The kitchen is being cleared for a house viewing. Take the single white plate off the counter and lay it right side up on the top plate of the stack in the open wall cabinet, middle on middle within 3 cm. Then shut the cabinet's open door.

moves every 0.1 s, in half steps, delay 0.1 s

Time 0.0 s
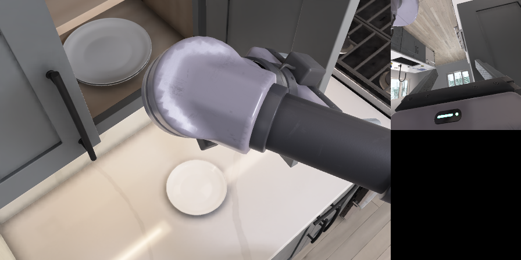C557 R544613334568560541446503584110e568581270

hold
R500506500
R500518500e500518500
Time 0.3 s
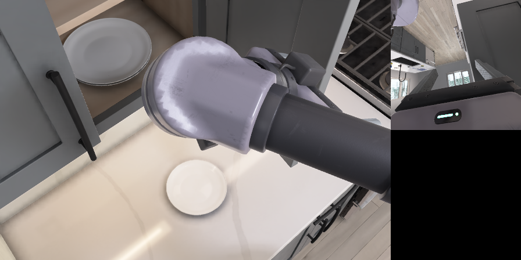C557 R544614334568560541446503584110e568581270

R500532500e500536500
R500546500e500544500
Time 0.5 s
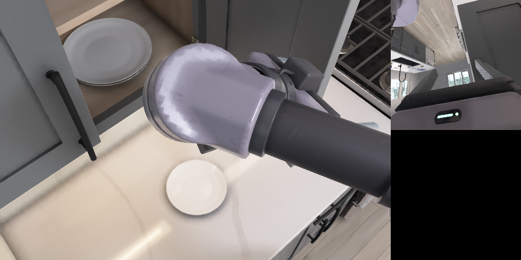C557 R544617334568560541446503584110e568585270

R500554500e501542499
R500546500e500540500
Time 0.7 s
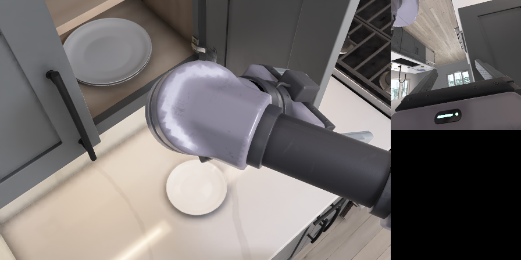C557 R544623334568560541446503584110e568590270

R500538500e500540500
R500540500e500540500
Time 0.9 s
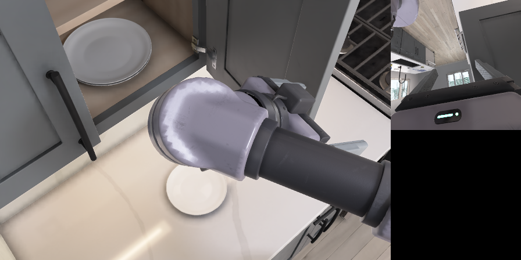C557 R544628334568560541446503584110e568594270

R500540500e500540500
R500530500e500540500
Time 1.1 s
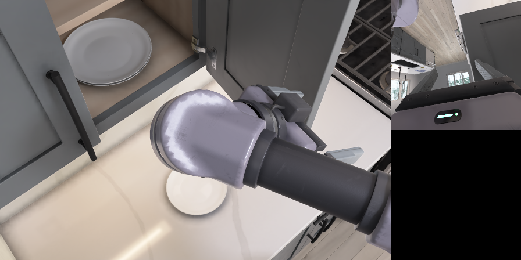C557 R544632334568560541446503584110e568599270

R500516500e499530501
R500504500
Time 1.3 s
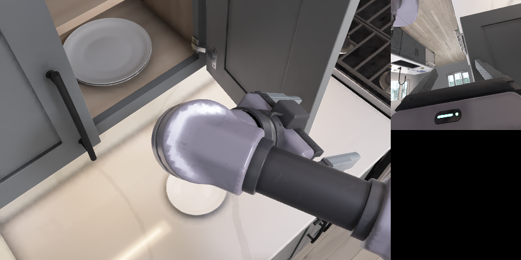C557 R544634334568560541446503584110e568602270

hold
hold
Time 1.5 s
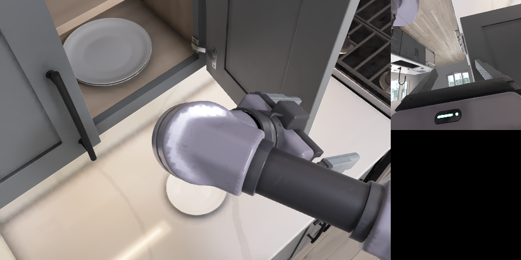C557 R544634334568560541446503584110e568602270

hold
R496506501503500500460
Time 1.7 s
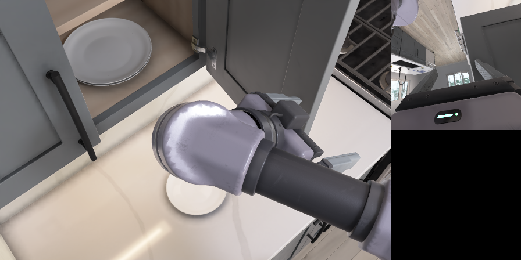C557 R544634334568560541446503584110e568602270

R491512505504498502460
R486520508508496503460
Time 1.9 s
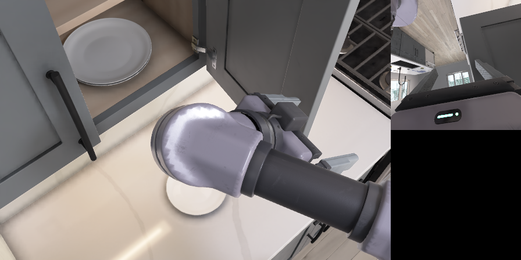C557 R543635334568560543446502584105e568602270

R481528512513494505460
R477536516515494505460
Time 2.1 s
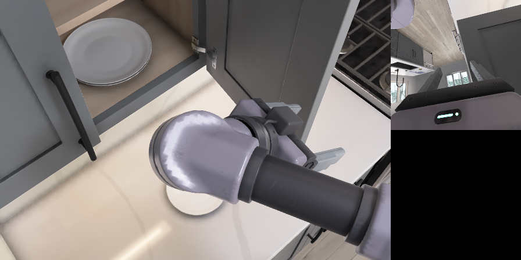C557 R541638336566559547444497583064e568602270

R474542519517492506460
R473548520517492509474
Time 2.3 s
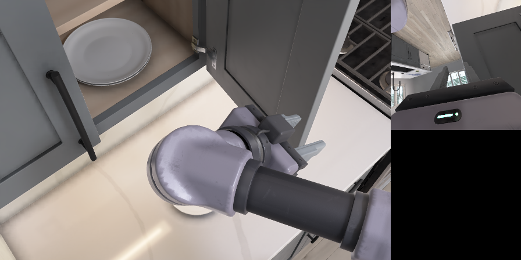C557 R538643338564556552442490581024e568602270

R473552520518492510500
R472556523518494510500
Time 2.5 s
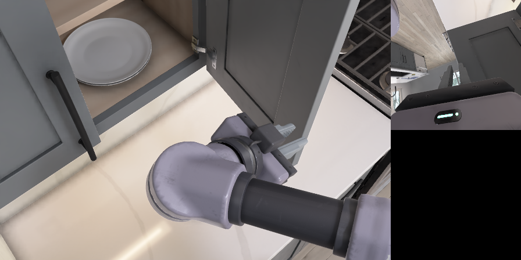C557 R535649340561554558441483579018e567602271

R471560525517494512500
R471566525515494513500
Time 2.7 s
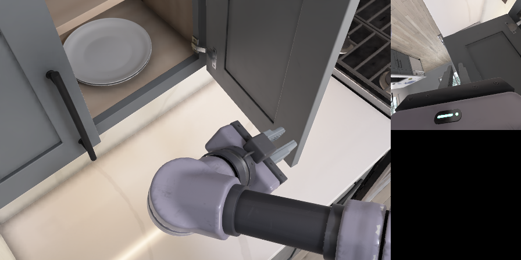C557 R531657344557552563440473576018e565602271

R471568525515496513500
R471570525515496513500
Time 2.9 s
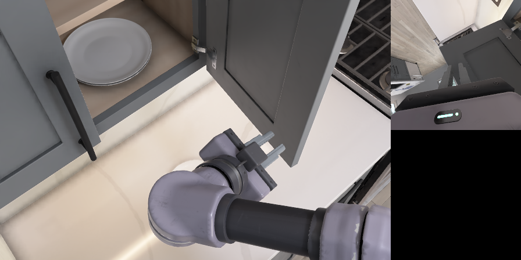C557 R528665346554551567441466573018e562602273

R468574525515498513500
R468578522515500513500
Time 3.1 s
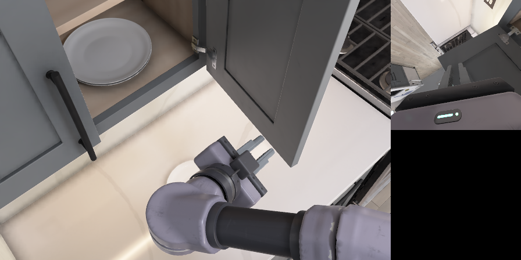C557 R526671348552549570442461571018e557603275

R468582522512500513500
R467586520511500514500
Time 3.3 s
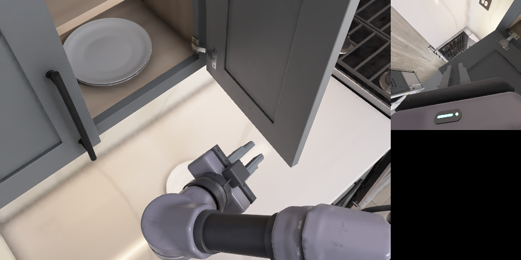C557 R522680351551547572444454569018e550604277

R467588520512502516500
R464590520512502516500
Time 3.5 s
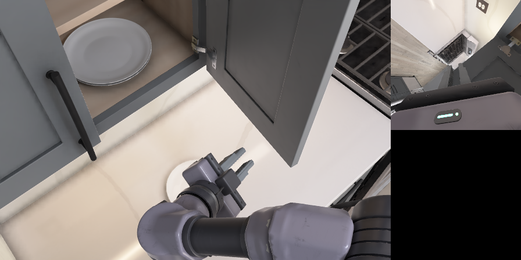C557 R519690353549546574448448568018e542607280

R464594517511502514500
R463598516509504516500
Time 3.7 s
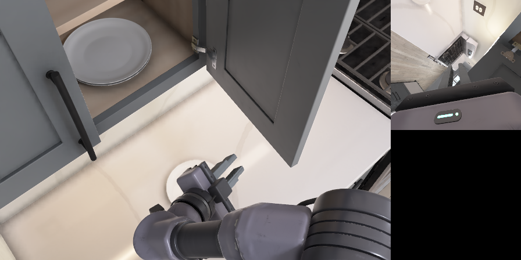C557 R515701355548545575452442566018e532611284

R463598516511504517500
R464598515511504517500
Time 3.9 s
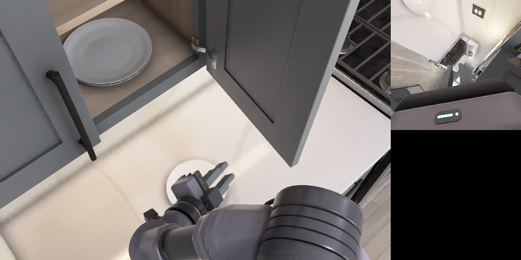C557 R511711357547545576457436564018e523617288

R464600515509504519500
R464600515509502519500
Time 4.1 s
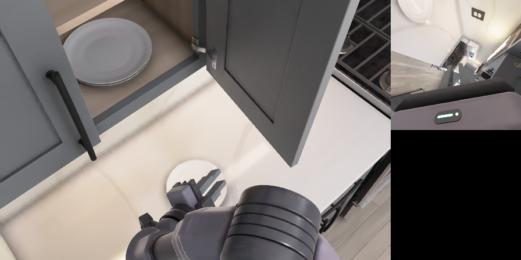C557 R507722358546544577462431562018e514624291

R467600515509502519500
R469600513509504519500
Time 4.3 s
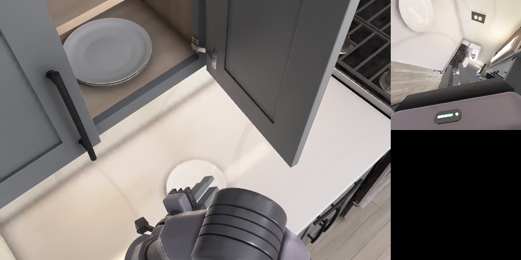C557 R503734360544544578468426560018e506632294

R469602510509504519500
R469602510509502519500
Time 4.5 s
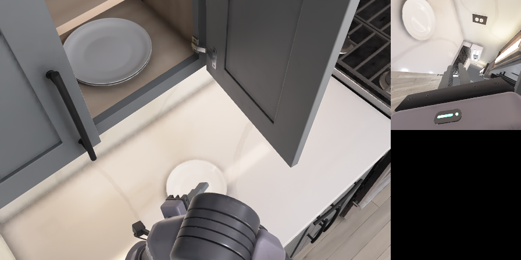C557 R500745361543544579474422557018e500642296

R469602510508502520500
R469602510509502521500
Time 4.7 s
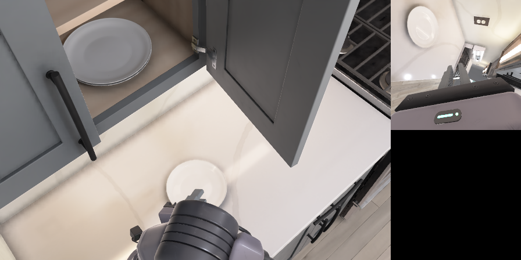C557 R497756362542544580481418555018e494652298

R470602509509502521500
R470602509509502521500
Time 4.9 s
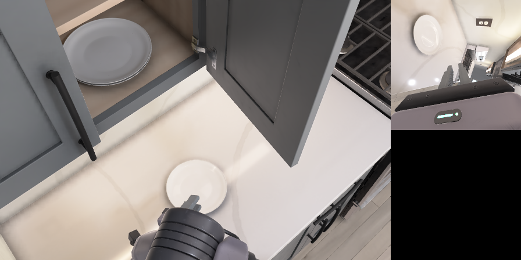C557 R494767363540543581488415551018e490662299

R470602509509502521500
R473602509509500521500
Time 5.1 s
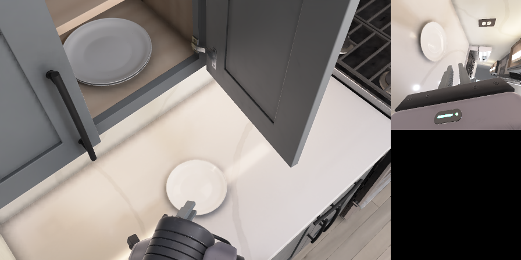C557 R491779364538543582496412548018e488673299

R474602508509500521500
R476596506508500523500
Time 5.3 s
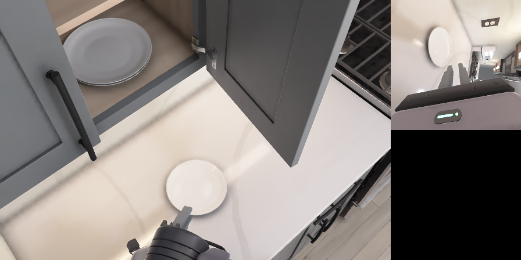C557 R488790364536542583503410544018e486685299

R479584506506498521500
R486564505505498514500
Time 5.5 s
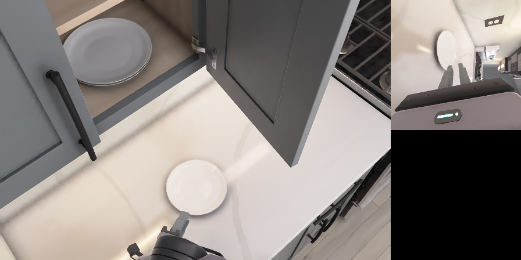C557 R486800365533543584510410542018e486694299

R490542504504498510500
R494520503
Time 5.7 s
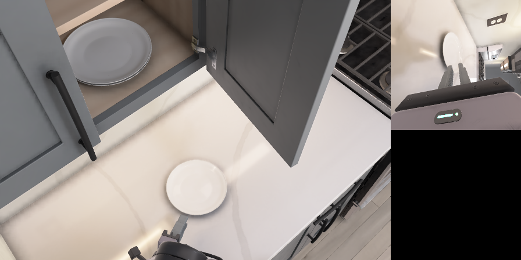C557 R485805365531542585514409540018e487700299

hold
hold
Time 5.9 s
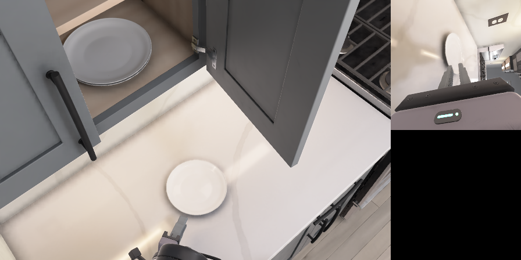C557 R485805365530542585514409540018e487700299

hold
hold
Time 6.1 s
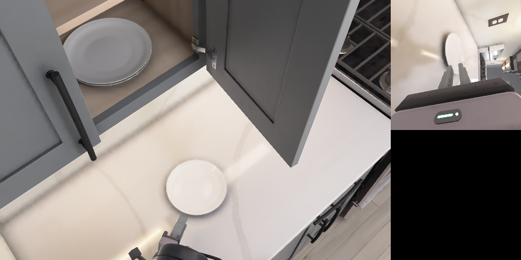C557 R485805365530543585514410540018e487700299

R498510507
R500524514
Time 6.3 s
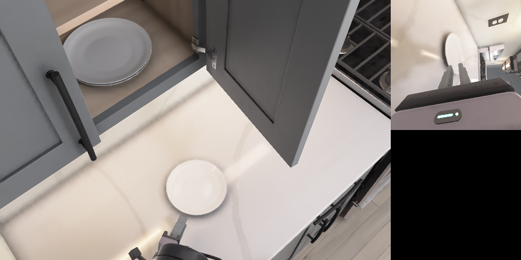C557 R485806366530543585514410540018e487701299

R505536523
R506544530
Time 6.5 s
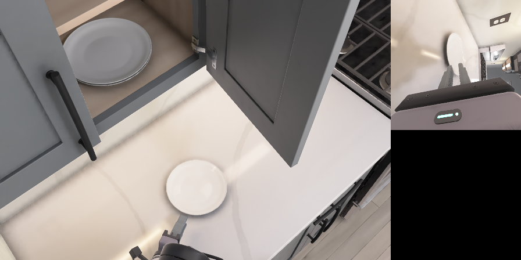C557 R485810368530542585514409540018e489706301

R508544534
R507540537
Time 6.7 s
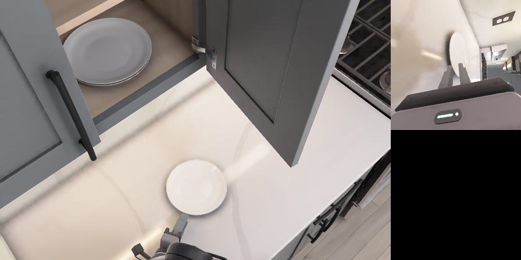C557 R486815372531542585514409540018e491711303

R508530531
R506518524
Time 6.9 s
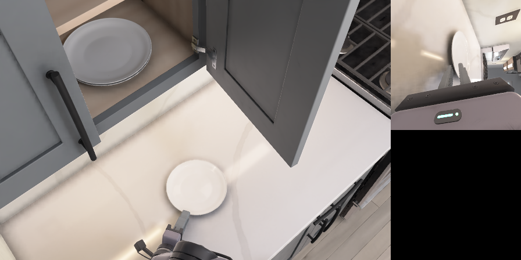C557 R487818376531542585514409540018e493716305

R505510520
R507506519
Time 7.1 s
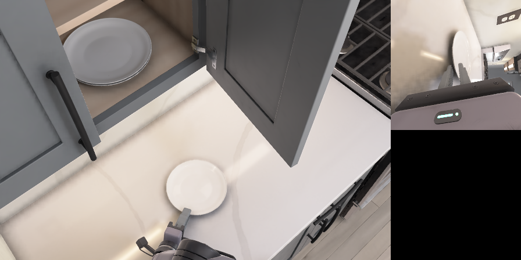C557 R488820379530543585514409540018e494717306

R507504519
R507504516
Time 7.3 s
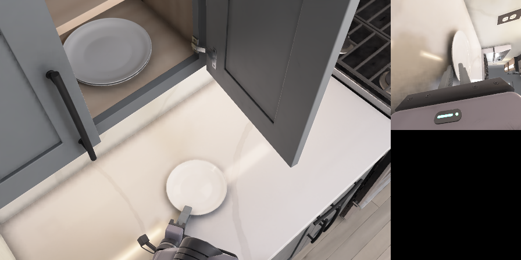C557 R488820380530543585514410540018e495718308

R503502509
hold
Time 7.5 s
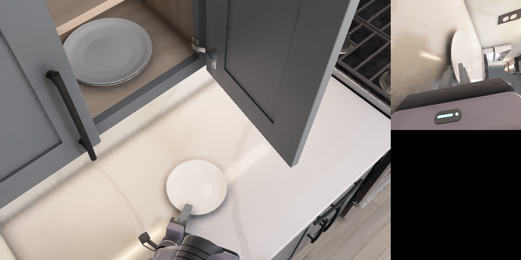C557 R488820381530543585514410540018e496718308

hold
hold
R501502501500500500482
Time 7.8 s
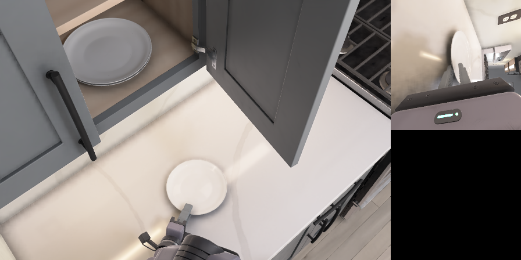C557 R488820381530543585514410540018e496718308

hold
hold
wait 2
